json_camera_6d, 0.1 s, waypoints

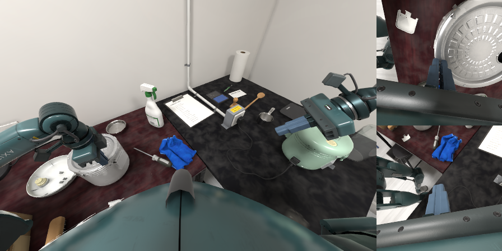R 274 15 370, -70 42 58, 13 -73 68, 0. L -301 125 446, 0 68 74, -45 -66 60, 4. Base. Head -2 47. Camera 578, 0 -68 -74
{"right": {"position": [0.274, 0.015, 0.370], "rotation": [-0.702, -0.547, -0.456, 0.125, -0.725, 0.677], "gripper": 0.000}, "left": {"position": [-0.301, 0.125, 0.446], "rotation": [-0.894, 0.328, -0.306, -0.448, -0.660, 0.603], "gripper": 0.004}, "base": [0.000, 0.000, 0.000], "head": [-0.044, 0.827]}

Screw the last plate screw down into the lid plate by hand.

{"right": {"position": [0.274, 0.015, 0.369], "rotation": [-0.708, -0.545, -0.449, 0.132, -0.726, 0.675], "gripper": 0.003}, "left": {"position": [-0.301, 0.125, 0.447], "rotation": [-0.900, 0.319, -0.296, -0.436, -0.664, 0.608], "gripper": 0.000}, "base": [0.000, 0.000, 0.000], "head": [-0.049, 0.826]}
